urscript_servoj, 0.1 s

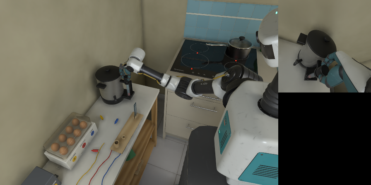R joints 30 35 81 17 -79 26, 542 -524 219, 0 1 -100, 84 -54 -1, 28, tips 16 27 124, 24 69 125, 6 71 125, -10 40 61, -21 40 55. Torso joints 437. Base. Camera 218 337 945, 20 -70 -69, -97 -22 -6
servoj([0.5228, 0.6169, 1.4073, 0.2941, -1.3738, 0.4481])
rq_move(181)
set_thumb([0.016, 0.027, 0.124])
set_index([0.024, 0.069, 0.125])
set_middle([0.006, 0.071, 0.125])
set_ring([-0.010, 0.040, 0.061])
set_little([-0.021, 0.040, 0.055])
set_torso([0.437])
set_base([0.000, 0.000, 0.0000])

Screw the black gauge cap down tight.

servoj([0.6382, 0.4630, 1.2588, -0.1210, -1.5178, 0.8727])
rq_move(221)
set_thumb([0.017, 0.044, 0.119])
set_index([0.022, 0.060, 0.123])
set_middle([0.006, 0.061, 0.122])
set_ring([-0.010, 0.040, 0.058])
set_little([-0.021, 0.040, 0.053])
set_base([0.000, 0.000, -0.0002])
